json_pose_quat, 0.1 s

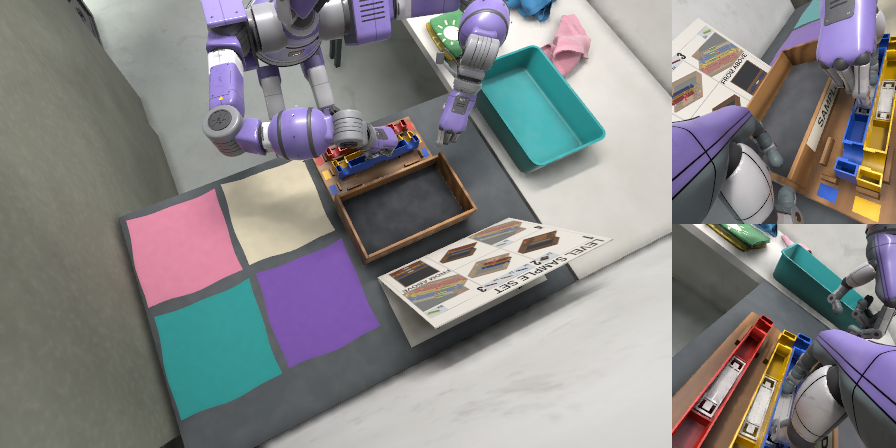R 501 114 62, 2 2 -100, -11 99 2, 17, tips 12 26 124, 14 72 125, 6 45 63, -10 43 56. L 523 282 107, 2 3 -100, -83 56 0, 14, tips 17 -26 107, 17 -67 108, 7 -44 74, -10 -40 66. Base. Camera 938 -177 933, -29 13 -95, 30 95 4
{"right": {"position": [0.501, 0.114, 0.062], "rotation": [0.009, -0.054, 0.998, 0.012], "gripper": 0.017, "thumb": [0.012, 0.026, 0.124], "index": [0.014, 0.072, 0.125], "middle": [0.006, 0.045, 0.063], "ring": [-0.010, 0.043, 0.056]}, "left": {"position": [0.523, 0.282, 0.107], "rotation": [0.015, -0.471, 0.882, 0.006], "gripper": 0.014, "thumb": [0.017, -0.026, 0.107], "index": [0.017, -0.067, 0.108], "middle": [0.007, -0.044, 0.074], "ring": [-0.010, -0.040, 0.066]}, "base": [0.000, 0.000, 0.000]}

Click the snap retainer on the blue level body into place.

{"right": {"position": [0.499, 0.114, 0.060], "rotation": [0.000, -0.066, 0.998, 0.008], "gripper": 0.002, "thumb": [0.016, 0.030, 0.123], "index": [0.016, 0.064, 0.124], "middle": [0.006, 0.044, 0.065], "ring": [-0.010, 0.042, 0.059]}, "left": {"position": [0.522, 0.282, 0.107], "rotation": [0.016, -0.471, 0.882, 0.006], "thumb": [0.017, -0.026, 0.106], "middle": [0.007, -0.044, 0.073]}}
